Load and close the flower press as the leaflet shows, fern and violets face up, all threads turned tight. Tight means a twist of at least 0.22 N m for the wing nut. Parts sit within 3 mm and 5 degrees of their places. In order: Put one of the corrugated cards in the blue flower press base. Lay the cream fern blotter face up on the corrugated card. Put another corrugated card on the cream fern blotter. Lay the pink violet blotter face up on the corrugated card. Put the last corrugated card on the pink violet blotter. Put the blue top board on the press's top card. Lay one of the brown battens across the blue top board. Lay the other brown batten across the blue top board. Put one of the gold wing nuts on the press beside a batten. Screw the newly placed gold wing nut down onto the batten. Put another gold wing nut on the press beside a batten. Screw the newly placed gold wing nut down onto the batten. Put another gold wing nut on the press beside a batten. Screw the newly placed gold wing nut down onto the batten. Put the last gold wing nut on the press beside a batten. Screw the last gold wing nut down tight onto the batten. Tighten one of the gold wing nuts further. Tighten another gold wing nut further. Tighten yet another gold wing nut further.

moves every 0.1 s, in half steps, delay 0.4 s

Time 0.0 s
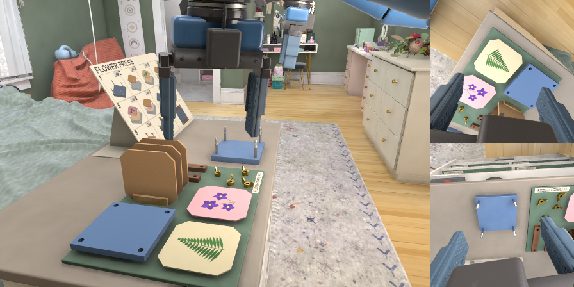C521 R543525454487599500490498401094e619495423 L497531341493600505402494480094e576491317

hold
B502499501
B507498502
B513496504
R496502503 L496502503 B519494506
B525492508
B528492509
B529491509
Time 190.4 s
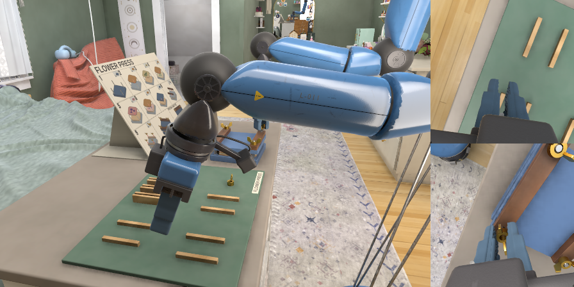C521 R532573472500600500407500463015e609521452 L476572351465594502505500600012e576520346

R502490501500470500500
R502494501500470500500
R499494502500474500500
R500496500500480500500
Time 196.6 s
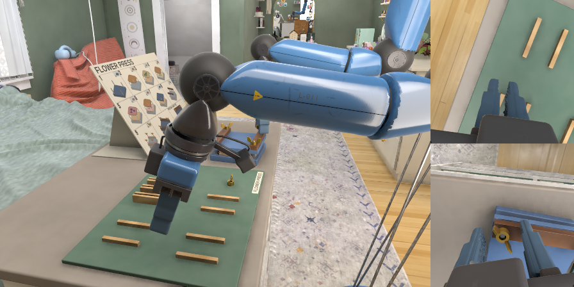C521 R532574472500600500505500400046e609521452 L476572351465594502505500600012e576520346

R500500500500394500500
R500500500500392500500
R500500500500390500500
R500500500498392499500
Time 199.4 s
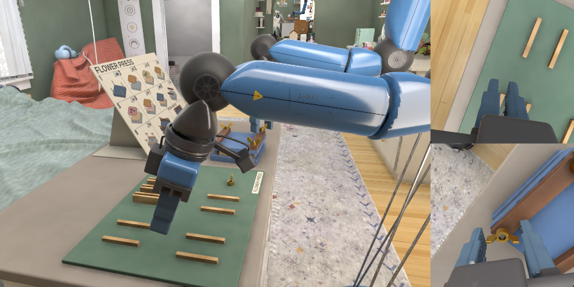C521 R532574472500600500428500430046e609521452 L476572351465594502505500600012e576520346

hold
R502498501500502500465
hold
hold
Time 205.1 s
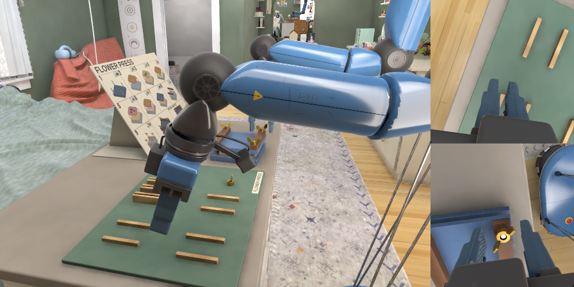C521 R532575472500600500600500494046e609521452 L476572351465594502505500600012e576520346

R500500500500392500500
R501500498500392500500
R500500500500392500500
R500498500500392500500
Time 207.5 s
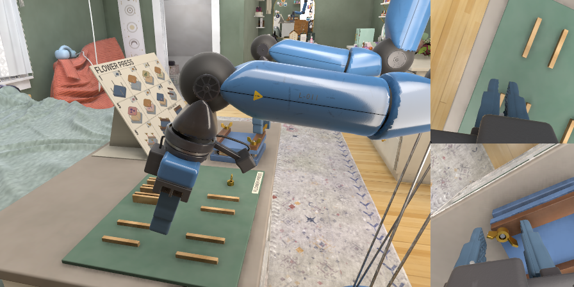C521 R532575472500600500448500415046e609521452 L476572351465594502505500600012e576520346

hold
hold
hold
hold
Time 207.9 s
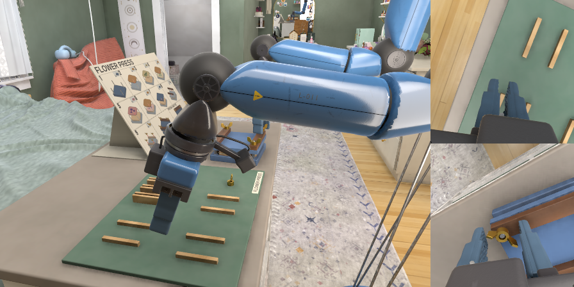C521 R532575472500600500448500415032e609521452 L476572351465594502505500600012e576520346

hold
R500500500500528500500
R500500500500558500500
R500500500500578500500
R500500500500592500500
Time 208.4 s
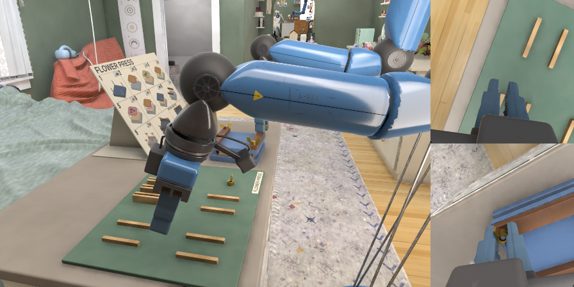C521 R532575472500600500448500415015e609521452 L476572351465594502505500600012e576520346

R502500501501600498500
R502500501501602498500
R502500501501602498500
R502500501501600498500
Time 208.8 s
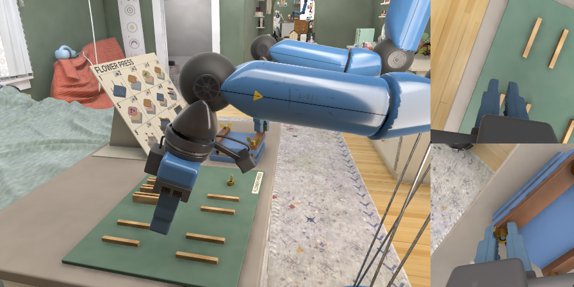C521 R532575472500600499410500456015e609521452 L476572351465594502505500600012e576520346

R502500501501600498500
R502500501500602500500
R503500499500602500500
R504500500501600498500
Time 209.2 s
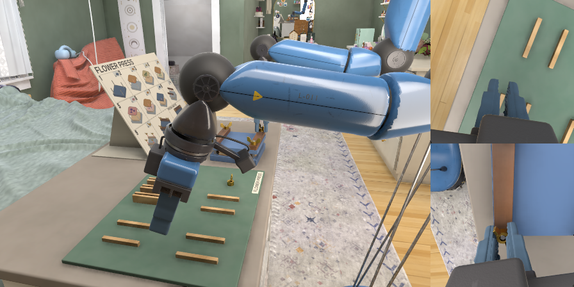C521 R532575472500600500405500532015e609521452 L476572351465594502505500600012e576520346

R503500499501600498500
R502500501500600500500
R502500501500602500500
R503500499500602500500
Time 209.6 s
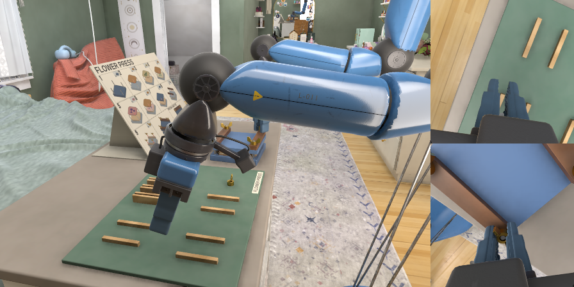C521 R532575472500600500456500590015e609521452 L476572351465594502505500600012e576520346

R501500498500600500500
R501500498498600499500
R501500498498602499500
R500500500500602500500
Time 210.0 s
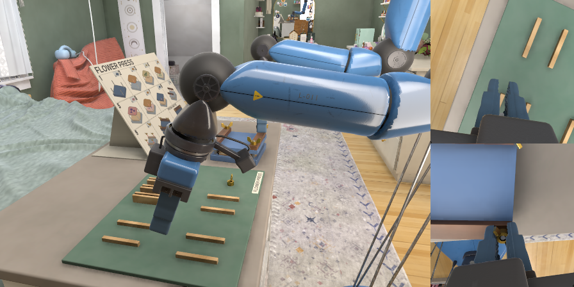C521 R532575472500600500532500595015e609521452 L476572351465594502505500600012e576520346

R498500499500600500500
R498500499500600500500
R498500499500600500500
R498500499500602500500
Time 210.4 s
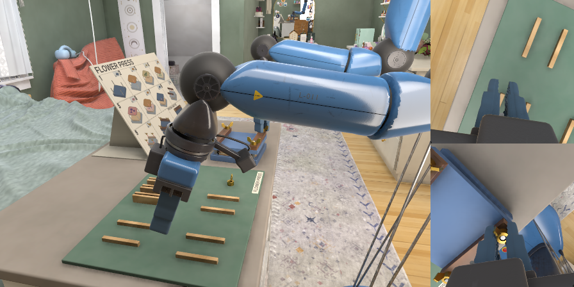C521 R532575472500600500589500545015e609521452 L476572351465594502505500600012e576520346

R498500499502602501500
R498500499502600501500
R496500500502600501500
R496500500502598501500
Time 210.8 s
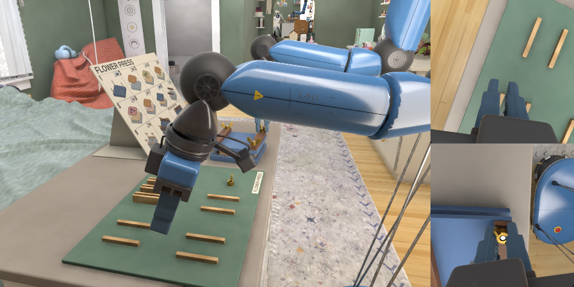C521 R532575472501600500595499470015e609521452 L476572351465594502505500600012e576520346

R497500501499586502500
R497500501499572502500
R497500501502554501500
R497500501502534501531
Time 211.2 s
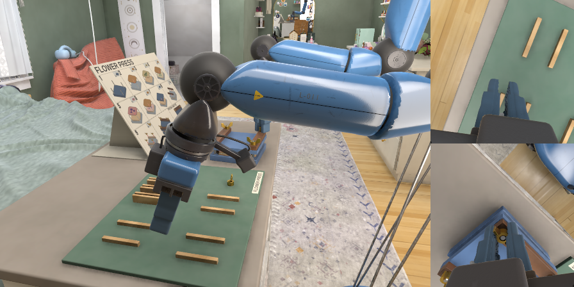C521 R532575472501600500548500412015e609521452 L476572351465594502505500600012e576520346

R497500501500518500500
hold
hold
R500500500
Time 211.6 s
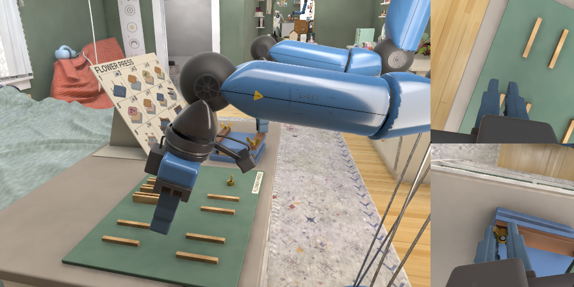C521 R532575472500600500507500400015e609521452 L476572351465594502505500600012e576520346

hold
R503498499500494500500
R502498501500470500500
R500500500500442500500
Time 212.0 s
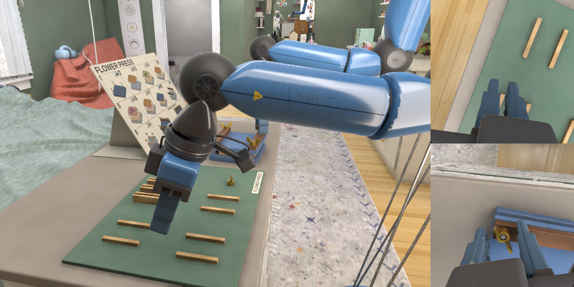C521 R532575472501600500504500400046e609521452 L476572351465594502505500600012e576520346

R500500500500418500500
R500500500500400500500
R500500500499392502500
R500500500499392502500
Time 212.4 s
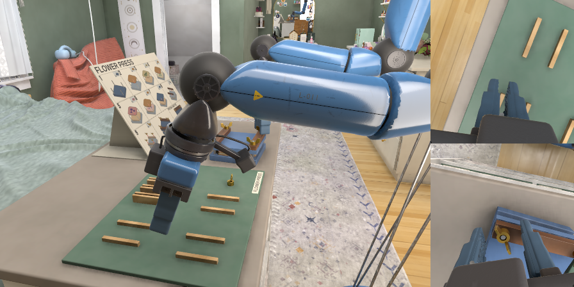C521 R532575472501600500528500404046e609521452 L476572351465594502505500600012e576520346

R500498500500392500500
R500498500500392500500
R500500500500392500500
R500500500500392500500
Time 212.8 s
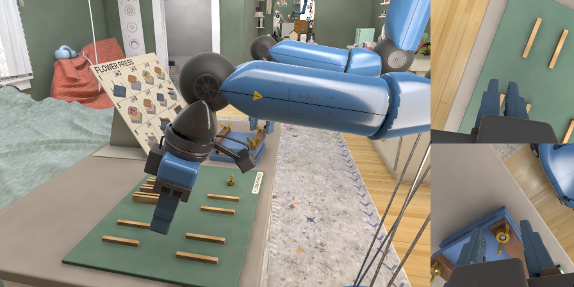C521 R532575472500600500588500453046e609521452 L476572351465594502505500600012e576520346

R501500498500392500500
R503500499500392500500
R502500501500392500500
R500500500500392500500
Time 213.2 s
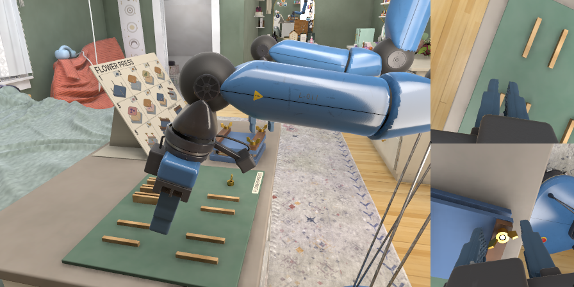C521 R532575472500600500594500534046e609521452 L476572351465594502505500600012e576520346

R500500500500392500500
R500498500500392500500
R500498500500392500500
R500500500500392500500
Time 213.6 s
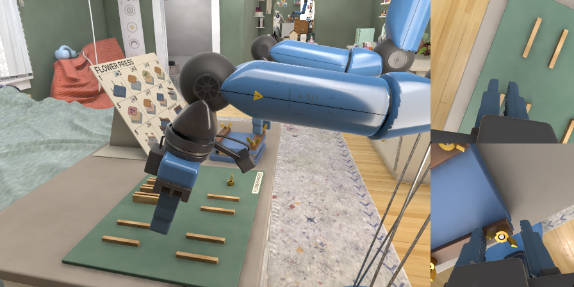C521 R532575472500600500538500592046e609521452 L476572351465594502505500600012e576520346

R500500500500392500500
R500500500500392500500
R500500500500392500500
R500500500500390500500
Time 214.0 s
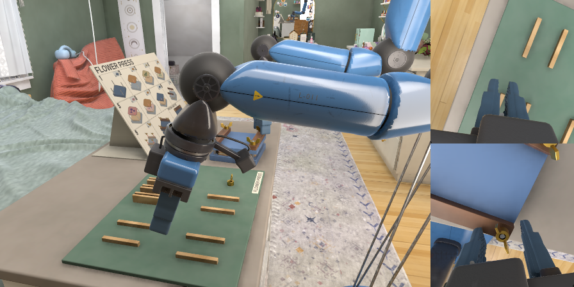C521 R532575472500600500458500591046e609521452 L476572351465594502505500600012e576520346

R500498500500390500500
R500498500500392500500
R500500500500392500500
R500500500500396500500
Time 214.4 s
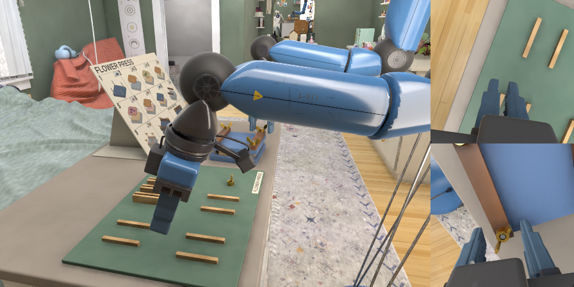C521 R532575472500600500404500529046e609521452 L476572351465594502505500600012e576520346

R500500500499408502500
R500500500499424502500
R502500501500444500500
R502498501500462500500
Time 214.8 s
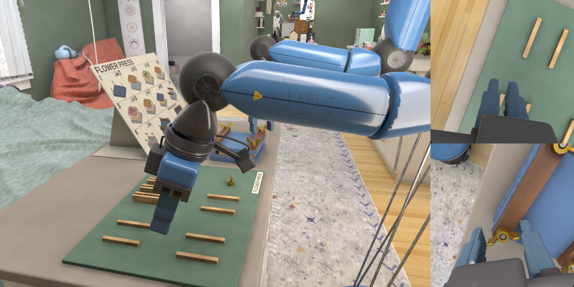C521 R532575472501600500414501449046e609521452 L476572351465594502505500600012e576520346

R500498500500482500500
hold
R501500498500500500500
R501500498500500500465
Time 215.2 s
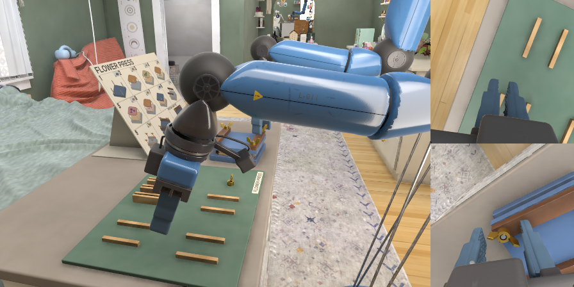C521 R532575472500600500445500417046e609521452 L476572351465594502505500600012e576520346

R500500500
hold
hold
hold
hold
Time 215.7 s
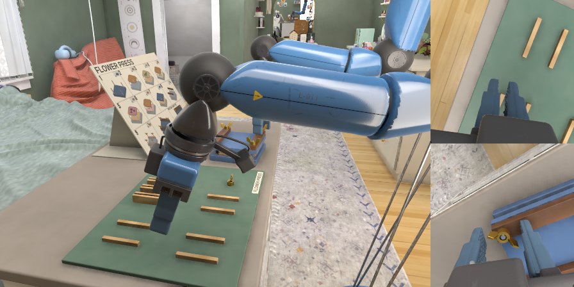C521 R532575472500600500447500415045e609521452 L476572351465594502505500600012e576520346

hold
hold
R500500500500528500500
R500500500500558500500
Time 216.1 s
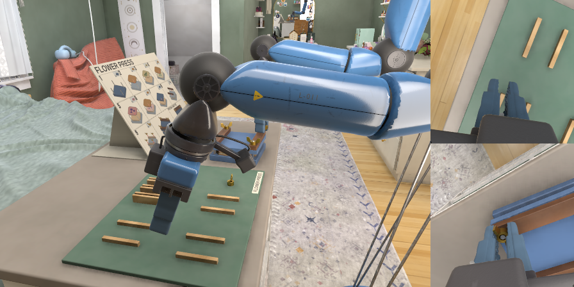C521 R532575472500600500447500415015e609521452 L476572351465594502505500600012e576520346

R500500500500578500500
R500500500500594500500
R502500501500600500500
R502500501500600500500
R502500501501602498500
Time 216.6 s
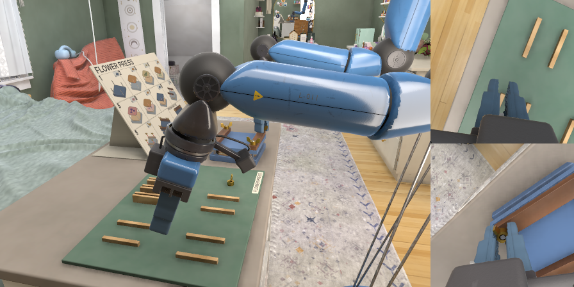C521 R532575472500600500419500441015e609521452 L476572351465594502505500600012e576520346

R502500501501602498500
R502500501501602498500
R502500501501602498500
R502500501501602498500
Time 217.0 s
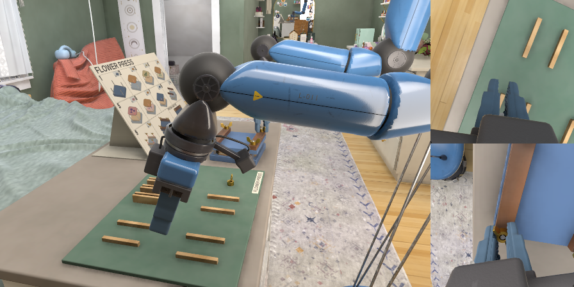C521 R532575472500600500401500515015e609521452 L476572351465594502505500600012e576520346

R502500501500602500500
R502500501500602500500
R502500501501600498500
R503500499501600498500
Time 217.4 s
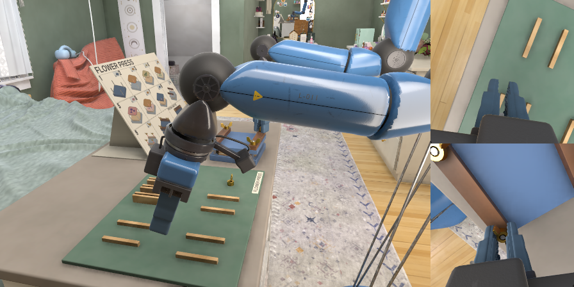C521 R532575472500600500441500581015e609521452 L476572351465594502505500600012e576520346

R503500499500602500500
R502500501500602500500
R502500501500602500500
R500500500500602500500
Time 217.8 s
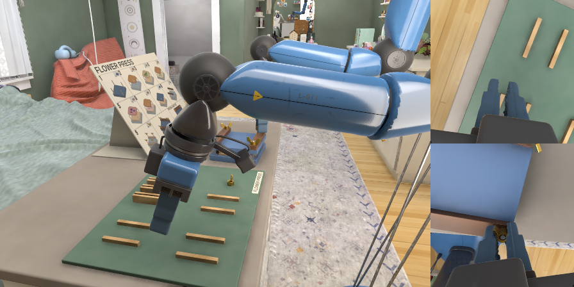C521 R532575472500600500515500599015e609521452 L476572351465594502505500600012e576520346

R500500500500602500500
R500500500500600500500
R500500500500602500500
R500500500500602500500
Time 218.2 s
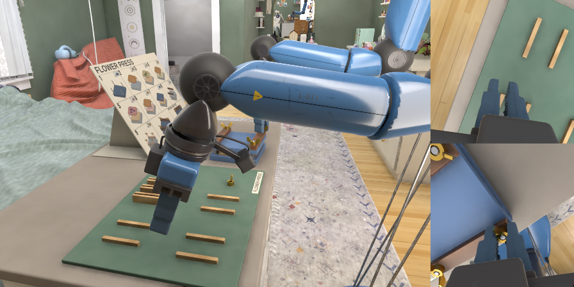C521 R532575472500600500581500559015e609521452 L476572351465594502505500600012e576520346

R500500500500602500500
R500500500500602500500
R500500500500602500500
R500500500500602500500
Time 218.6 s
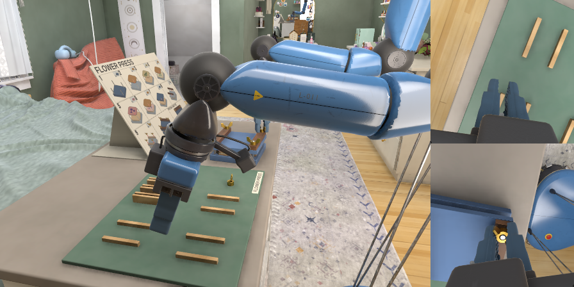C521 R532575472500600500599500485015e609521452 L476572351465594502505500600012e576520346

R500500500500600500500
R500500500500586500500
R500500500500572500500
R500500500500552500500
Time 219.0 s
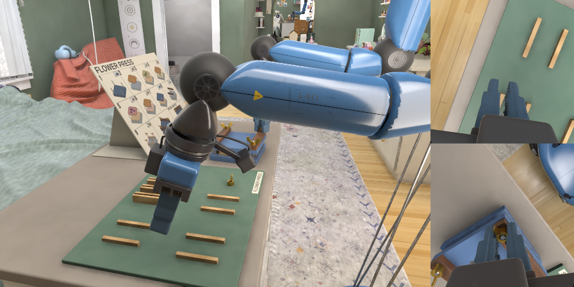C521 R532575472500600500559500420015e609521452 L476572351465594502505500600012e576520346

R500500500501534498500
R500500500501518498500
R500500500500506500500
hold
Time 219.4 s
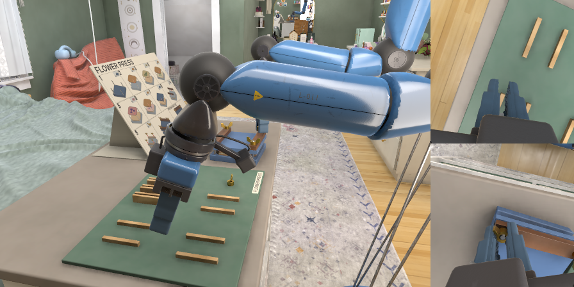C521 R532575472500600500508500400015e609521452 L476572351465594502505500600012e576520346

hold
R500500500500500500516
hold
hold
hold
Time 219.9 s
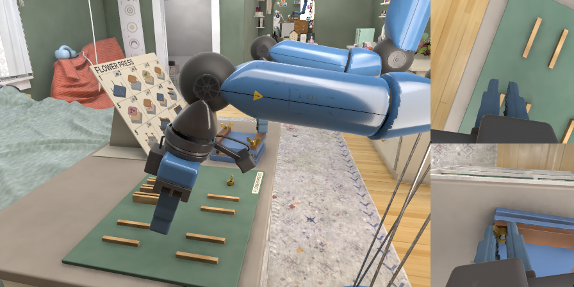C521 R532575472501600500500500400015e609521452 L476572351465594502505500600012e576520346

R500500500
hold
R500494500
R500486500
R498474499501498503500
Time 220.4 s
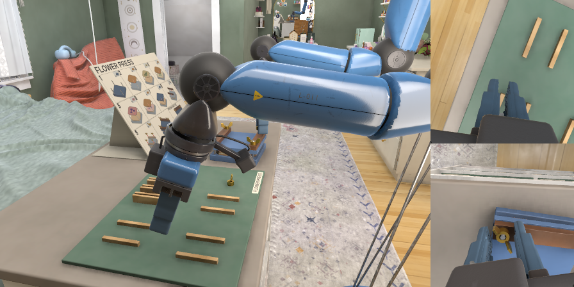C521 R532575472501600500500500400031e609521452 L476572351465594502505500600012e576520346

R497464494502494505500
R492466485503488508500
R485478476504480514500
R480486469504474518500
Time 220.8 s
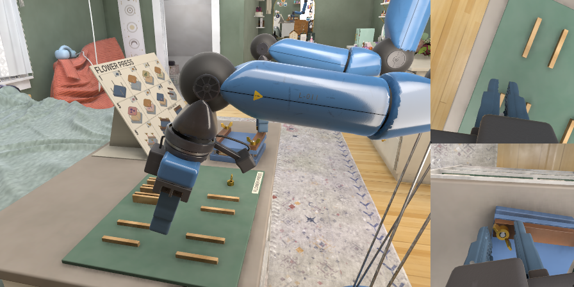C521 R532572472500600500500500400031e609521452 L476572351465594502505500600012e576520346

R478490464505472521500
R479492459505470521500
R476492456506470519500
R471492444505468516500
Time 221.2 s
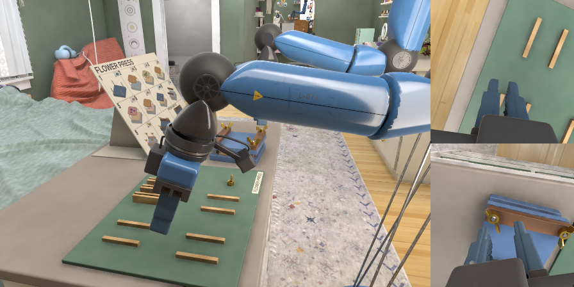C521 R529567467490599502515504401031e612522451 L476572351465594502505500600012e576520346

R466494428502468513500
R462494417503468508500
R460496409501468503500
R460502404501470498500
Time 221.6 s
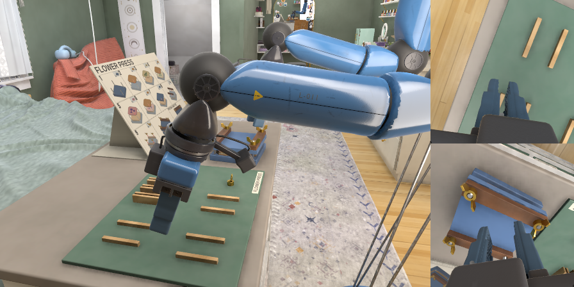C521 R523565457475597502537512408031e616522450 L476572351465594502505500600012e576520346

R463508408502472492500
R468516415501474485500
R472524424504478480500
R477530436506482476500
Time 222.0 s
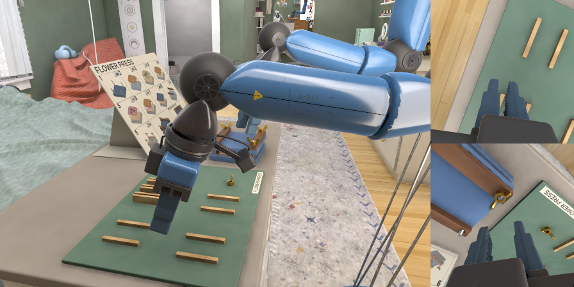C521 R514565437473596498557514419031e609521448 L476572351465594502505500600012e576520346

R484532449505486473500
R491528461505490478500
R493518474503494486500
R498510487502482492500
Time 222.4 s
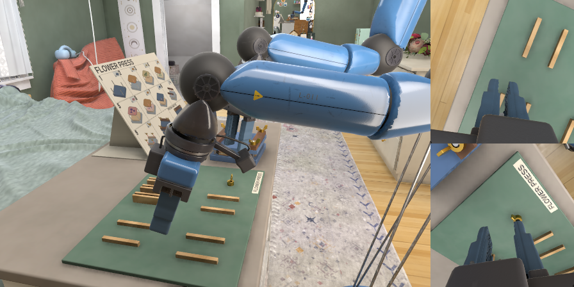C521 R508570420488599498572507431031e592517442 L476572351465594502505500600012e576520346

R499504497499458497500
R500502500499436502500
R500502500499418502500
R500502500500406500500
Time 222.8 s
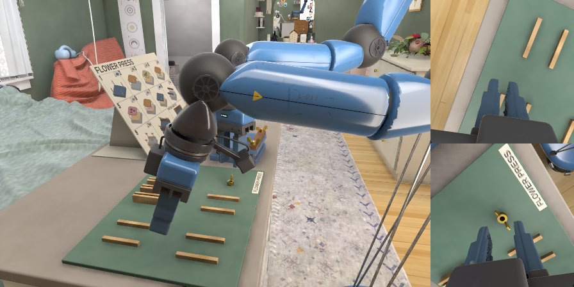C521 R506575413501600500579500439031e582513437 L476572351465594502505500600012e576520346

R500502500500402500500
R500504500500404500500
R500504500500404500500
R500502500498402499500
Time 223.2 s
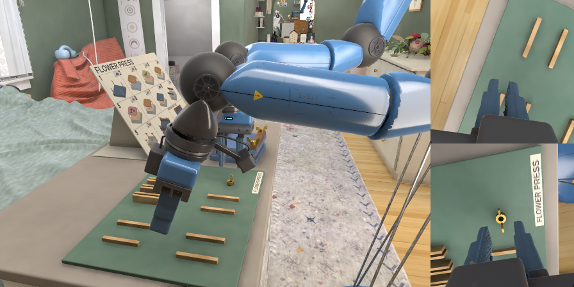C521 R506575414500600500600500494031e582513437 L476572351465594502505500600012e576520346

R500502500498402499500
R500502500500404500500
R500502500500404500500
R500502500500404500500
